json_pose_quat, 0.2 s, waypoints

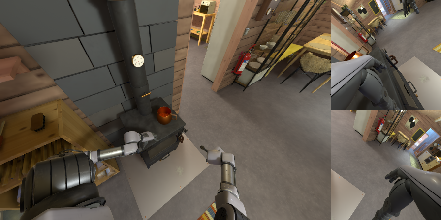R 633 79 805, 0 0 -100, 100 0 0, 96, tips 15 -12 123, 26 105 124, 5 106 125, -16 106 122, -40 102 103. L 309 418 804, 0 0 -100, -100 0 0, 96, tips 15 12 123, 26 -105 124, 5 -106 125, -16 -106 122, -40 -102 103. Base. Camera 204 63 1625, 37 52 -77, 82 -58 0
{"right": {"position": [0.633, 0.079, 0.805], "rotation": [0.000, -0.707, -0.707, 0.000], "gripper": 0.096, "thumb": [0.015, -0.012, 0.123], "index": [0.026, 0.105, 0.124], "middle": [0.005, 0.106, 0.125], "ring": [-0.016, 0.106, 0.122], "little": [-0.040, 0.102, 0.103]}, "left": {"position": [0.309, 0.418, 0.804], "rotation": [0.000, -0.707, 0.707, 0.000], "gripper": 0.096, "thumb": [0.015, 0.012, 0.123], "index": [0.026, -0.105, 0.124], "middle": [0.005, -0.106, 0.125], "ring": [-0.016, -0.106, 0.122], "little": [-0.040, -0.102, 0.103]}, "base": [0.000, 0.000, 0.000]}

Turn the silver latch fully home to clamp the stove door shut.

{"right": {"position": [0.634, 0.078, 0.806]}, "left": {"position": [0.310, 0.418, 0.804]}, "base": [0.028, -0.037, 0.058]}
